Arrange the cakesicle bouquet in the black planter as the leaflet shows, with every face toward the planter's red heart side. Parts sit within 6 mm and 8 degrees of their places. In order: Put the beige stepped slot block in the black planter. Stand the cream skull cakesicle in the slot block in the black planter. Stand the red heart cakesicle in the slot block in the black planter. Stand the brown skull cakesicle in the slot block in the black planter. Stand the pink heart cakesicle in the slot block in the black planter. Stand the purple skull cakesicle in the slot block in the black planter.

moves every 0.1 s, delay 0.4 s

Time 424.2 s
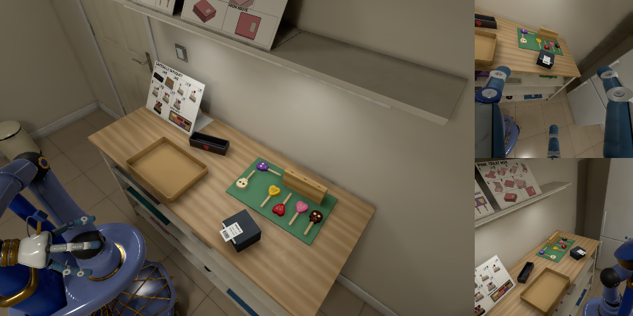C548 R401669326582548531534502406142t500418647i571541647m429541647e337656386

hold
R500498500
R500494500e500494500
R500489500e500488500
R500484500e500482500
R500479500e500480500
R500474500e500479499
R501475500e500479499
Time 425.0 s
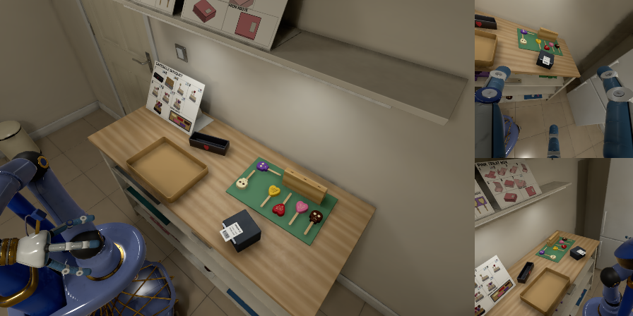C548 R401667326582548531534502406142t500418647i571541647m429541647e338654385

R501477500e500479499
R500480500e500480500
R500480500e500480500
R500479500e500480500
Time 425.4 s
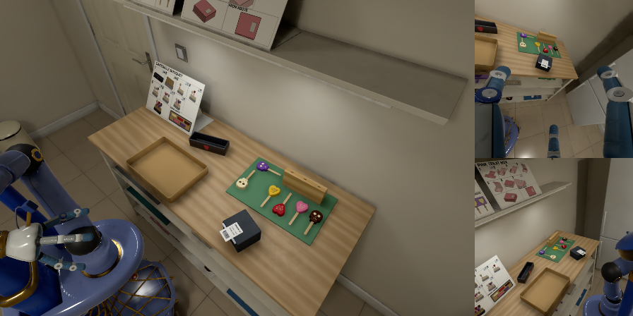C548 R401656326582548531534502406142t500418647i571541647m429541647e338645385

R500480500e500480500
R500480500e500480500
R500481500e500480500
R500480500e500480500
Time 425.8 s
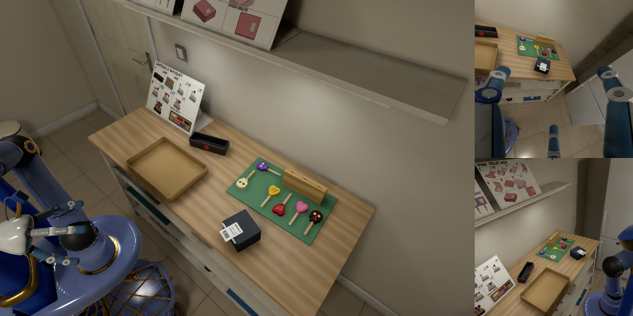C548 R401647326582548531534502406142t500418647i571541647m429541647e338636385

R500480500e500480500
R500480500e500480500
R500481500e500480500
R500480500e500480500
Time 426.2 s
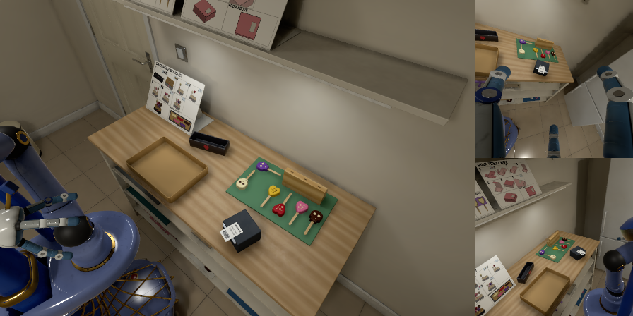C548 R401639326582548531534502406142t500418647i571541647m429541647e338627385

R500480500e500480500
R501480500e500480500
R501481500e500480500
R500485500e500480501
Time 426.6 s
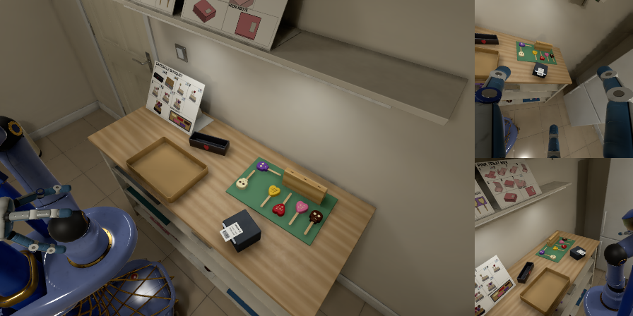C548 R401630326582548531534502406142t500418647i571541647m429541647e338619385

R500491500e500485501
R500496500
hold
hold
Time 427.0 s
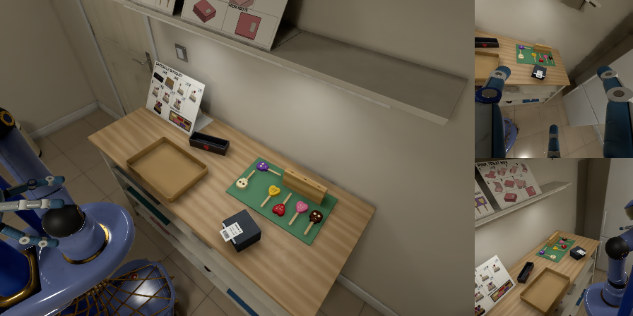C548 R401622326582548531534502406142t500418647i571541647m429541647e338610385

hold
hold
B501496501
B504489503
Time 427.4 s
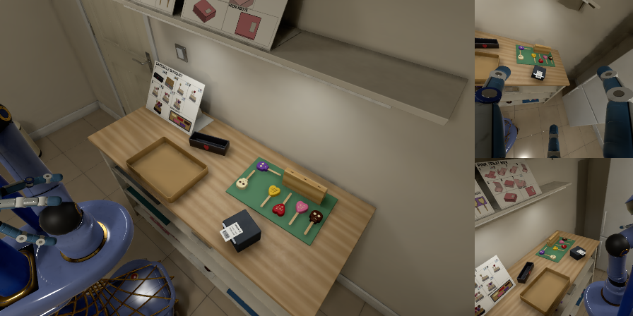C548 R401621326582548531534502406142t500418647i571541647m429541647e338608386

B507482506
B509475509
B512468511
B514461513
B516455514
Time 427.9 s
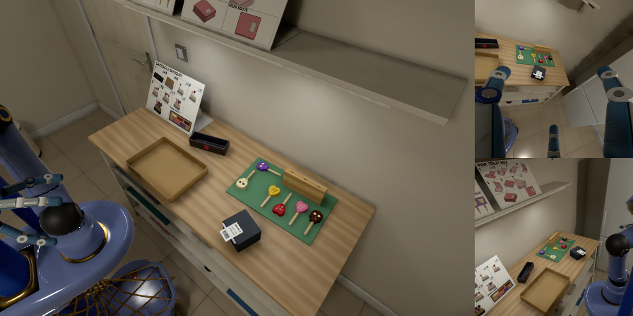C548 R403621324582548531535502406142t500418647i571541647m429541647e341608383

B519450516
B521445518
B522441520
B523438520
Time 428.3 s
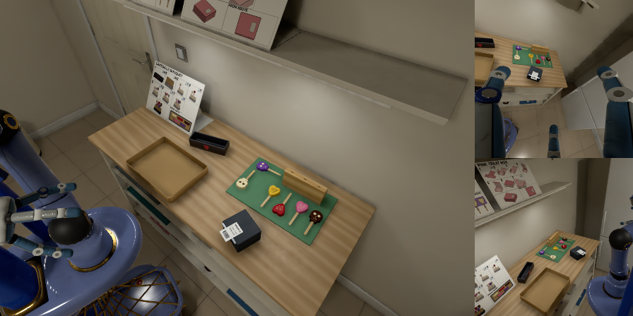C548 R417621316581548534538502407142t500418647i571541647m429541647e354608372

B524435521
B525434522
B525434522
B525434521
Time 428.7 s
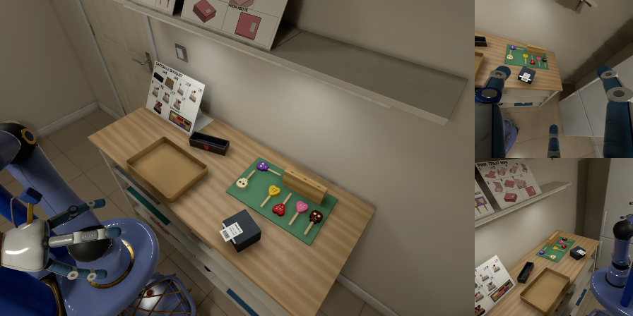C548 R440621305579548539543502410142t500418647i571541647m429541647e374608356

B525435521
B524437521
B522440520
B521444518
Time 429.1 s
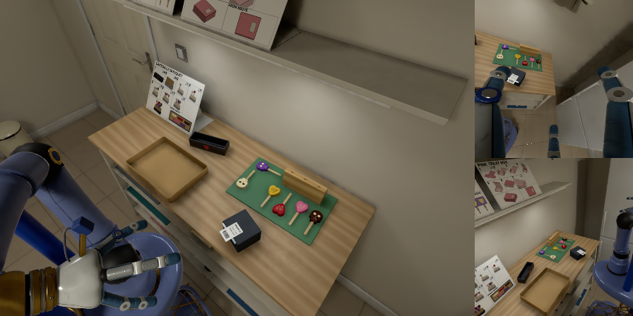C548 R467621293576548544549502413142t500418647i571541647m429541647e398608340

B519448517
B517454515
B515460513
B513466511
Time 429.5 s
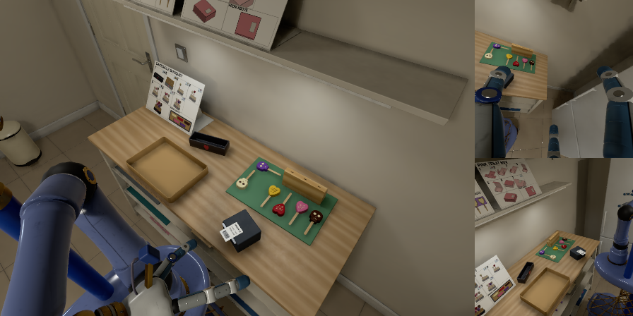C548 R494621283573548548554502416142t500418647i571541647m429541647e421608326

B510472509
B507480507
B504488504
B502495502
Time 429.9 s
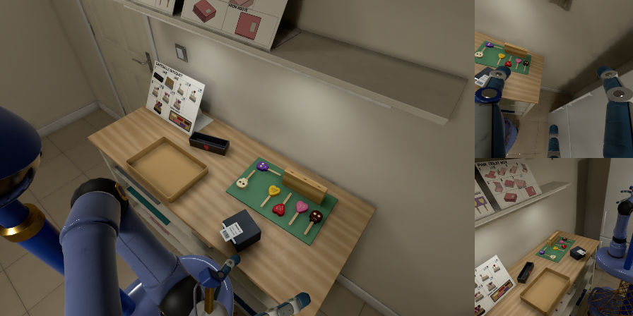C548 R513621277571548551558502418142t500418647i571541647m429541647e438608318

hold
hold
hold
hold
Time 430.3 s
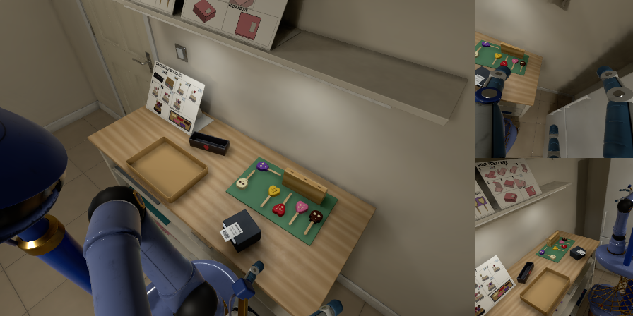C548 R521621275570548553559502419142t500418647i571541647m429541647e443608315

R508504500501499503500t500505500i495497500m505497500
R518510499503497506500t500511500i491495500m509495500
R528515500504495509500t500511500i490494500m510494500
R534519502505495511500t500510499i491495499m509495499
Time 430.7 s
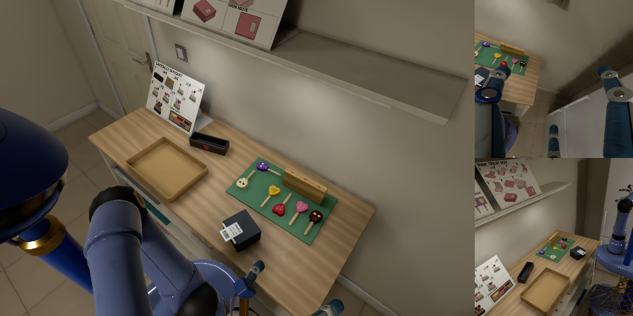C548 R521621275570548553559502419142t500418647i571541647m429541647e443608315

R539523506506494513500t500507500i491495500m509495500
R543526510506493515500t500505500i490495500m510495500
R544527515505493516500t500505500i490494500m510494500
R543528519505494517500t500506500i490494500m510494500
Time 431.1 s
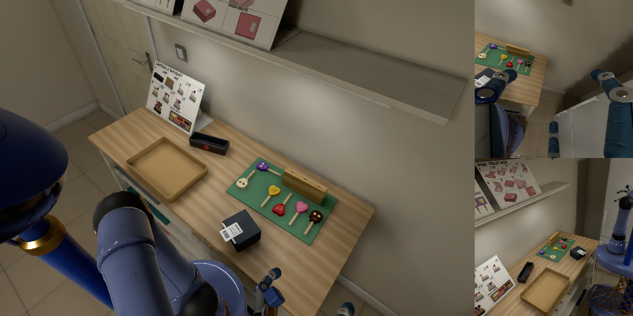C548 R531628276560553560563514424122t500431647i559534647m441534647e451604307

R540527524504495517500t500508500i490494500m510494500
R539527527503495517500t500508500i490494500m510494500
R537526530502496518500t500509500i490494500m510494500
R536526533501497518500t500509500i491495500m509495500
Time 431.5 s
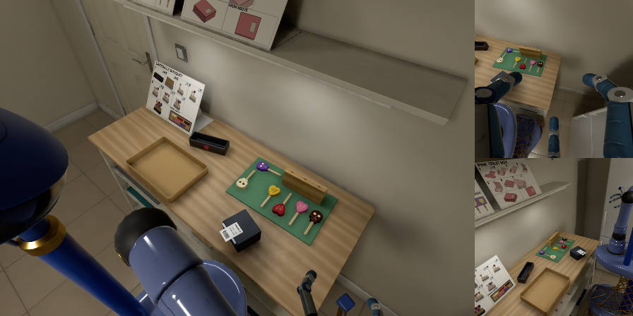C548 R549640282539559570565536433099t500438647i548528647m452528647e466600295

R533525537500498518500t500509500i495498500m504497500
R531525539499499518500t500510500i497498500m503498500
R529524541498500518500t500503500
R527524542497500518500t500507499i489493497m512494497
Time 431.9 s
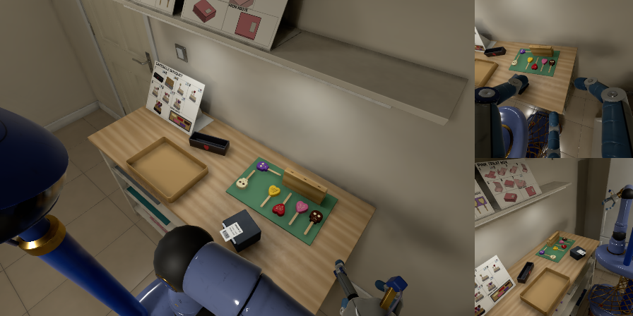C548 R565651295517565575557556439074t500449647i536521647m464521647e484601288

R524523545496501517500t500502500i499499500m501500500
R522523546494503517500t500505500i501501500m499501500e535515506
R519523547492504516500
R516522548492505516500
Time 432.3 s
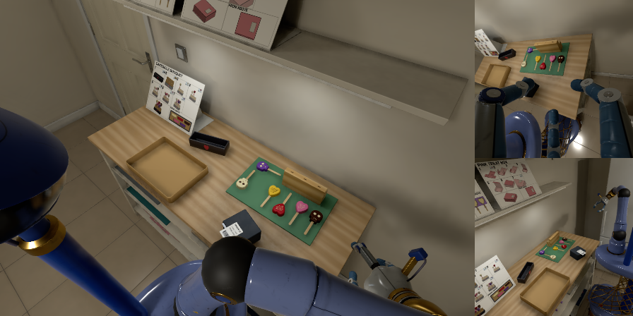C548 R577662312496568573540568439061t500457647i532518646m468518646e502606286

R514522550491506515500
R511522550489506514500
R508522550488507513500
R506522550488508511500
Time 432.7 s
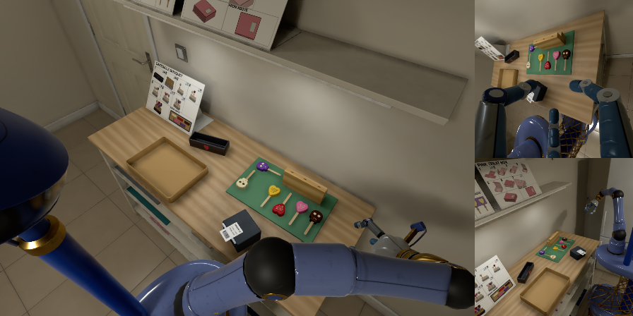C548 R586673333480573566519569430059t500462647i532519646m468519646e517613291

R504522551487509510500
R501522551487510509500
R498523551487511507500
R496523550486512506500
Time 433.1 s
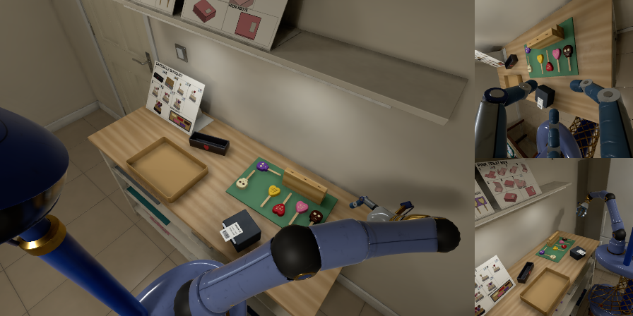C548 R589683354470578555499557418060t500462647i533519646m467519646e529622302

R494523550486513505500
R493523551487513503500
R490522550488514502500
R488522549489515501500
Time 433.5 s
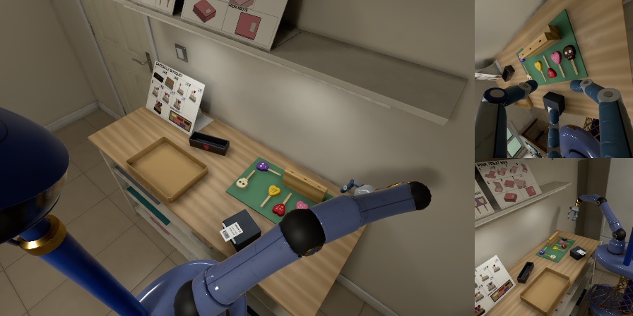C548 R589693376468584543480538410060t500462647i533519646m467519646e534632318

R487522548490515499500
R487521546491515498500
R487518539494513498500
R489514530496511499500
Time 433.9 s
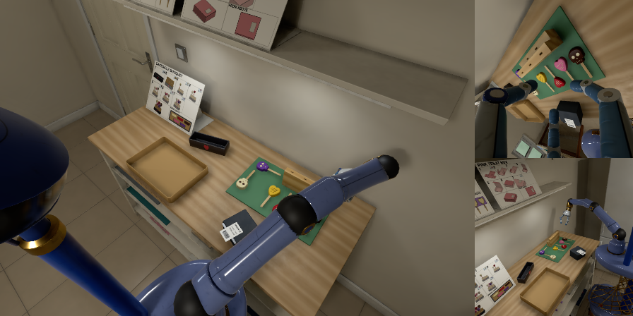C548 R585704397471590532460519411060t500462647i533519646m467519646e534642334

R492510522497508499500
R494508517498506499500
R496504510
R499501503500501499500
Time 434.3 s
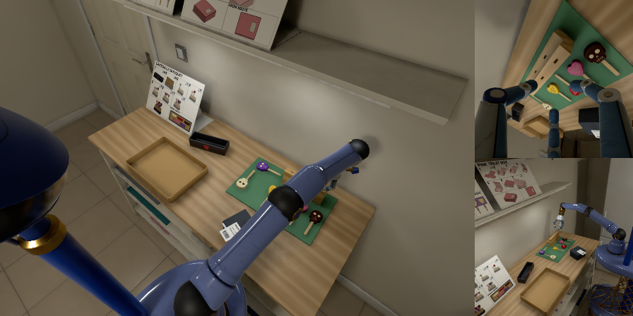C548 R580712414479594527443511419060t500462647i533519646m467519646e530651345

hold
hold
R500499500
hold
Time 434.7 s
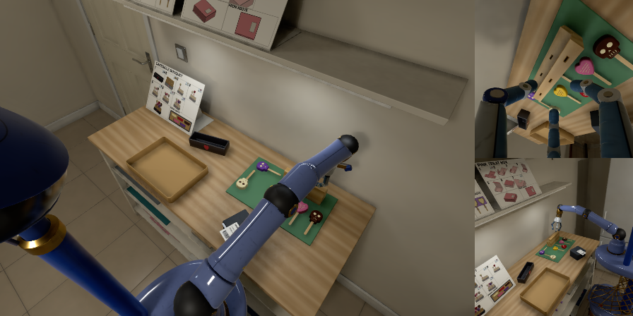C548 R578714419481595526439510422060t500462647i533519646m467519646e529653349

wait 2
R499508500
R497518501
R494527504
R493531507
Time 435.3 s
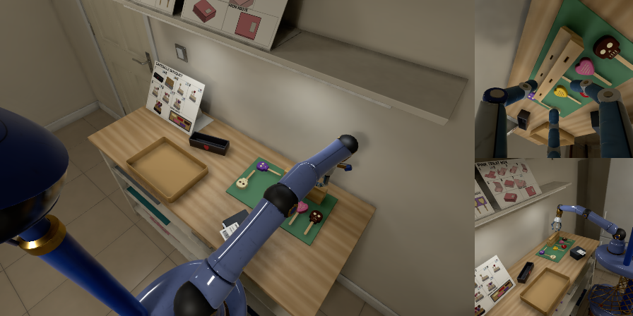C548 R578714419482595526439510422060t500462647i533519646m467519646e529653348

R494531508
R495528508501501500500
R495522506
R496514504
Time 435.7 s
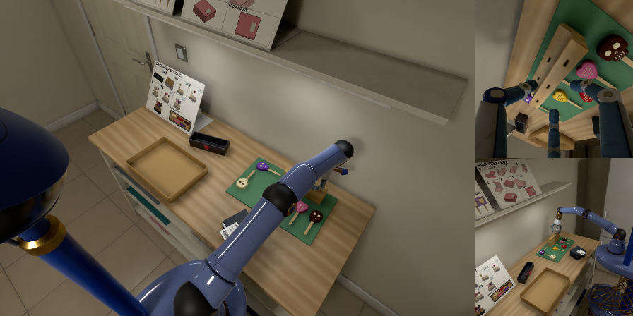C548 R576725421481595526439510421060t500462647i533519646m467519646e528654350

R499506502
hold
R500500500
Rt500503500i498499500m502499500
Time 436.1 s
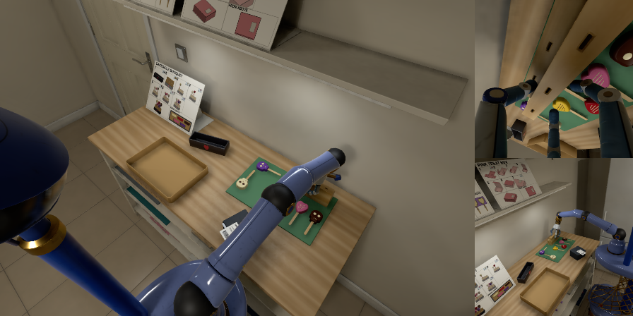C548 R574735423481594527438510422060t500462647i533519646m467519646e528658352

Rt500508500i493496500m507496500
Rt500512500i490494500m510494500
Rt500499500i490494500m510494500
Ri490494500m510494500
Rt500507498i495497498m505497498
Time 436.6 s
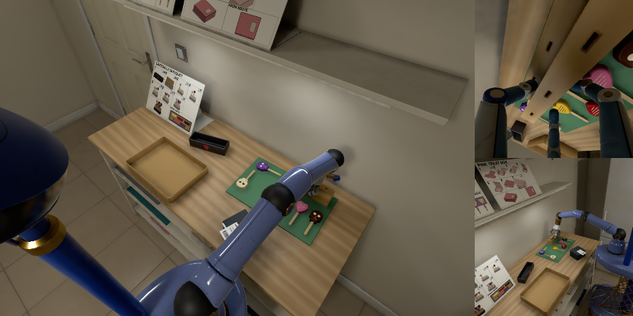C548 R574735424482594527438510422058t500463647i532518646m468519646e528658352

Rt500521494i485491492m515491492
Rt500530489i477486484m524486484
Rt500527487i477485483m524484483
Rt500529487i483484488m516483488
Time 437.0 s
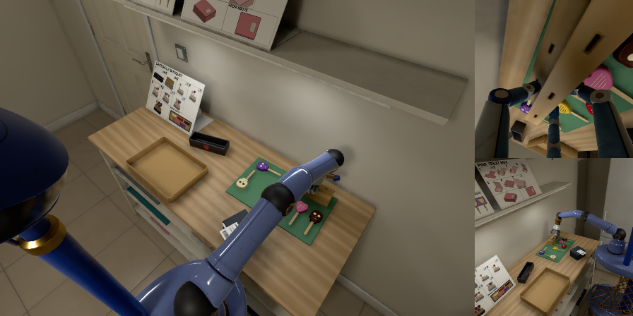C548 R574735424482594527438510422039t500465647i520512647m480512647e528658352

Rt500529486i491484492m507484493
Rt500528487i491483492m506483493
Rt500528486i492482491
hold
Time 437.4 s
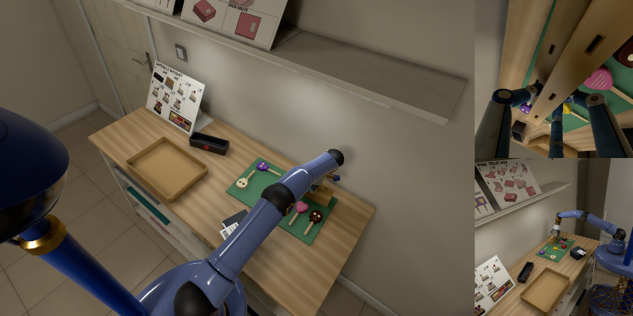C548 R574735424482594527438510422019t500473646i507511640m494511640e528658352

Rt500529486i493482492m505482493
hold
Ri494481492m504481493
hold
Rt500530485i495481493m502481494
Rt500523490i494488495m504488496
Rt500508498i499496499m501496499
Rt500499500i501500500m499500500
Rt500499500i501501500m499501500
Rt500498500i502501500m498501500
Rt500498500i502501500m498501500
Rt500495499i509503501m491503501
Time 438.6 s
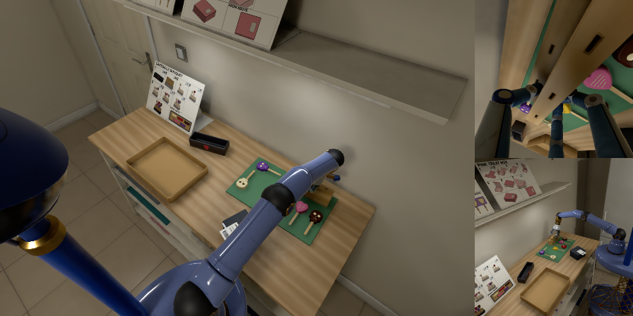C548 R574735424481594527438510422020t500471647i507511641m494511641e528658352

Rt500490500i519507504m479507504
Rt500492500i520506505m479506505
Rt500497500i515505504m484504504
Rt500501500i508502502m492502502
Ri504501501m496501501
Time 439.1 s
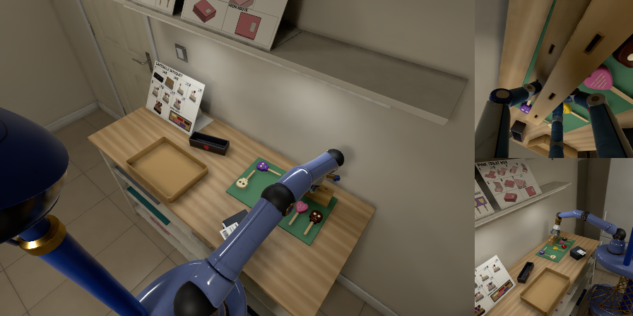C548 R574735424482594527438510422031t500467646i513513642m488514642e528658352

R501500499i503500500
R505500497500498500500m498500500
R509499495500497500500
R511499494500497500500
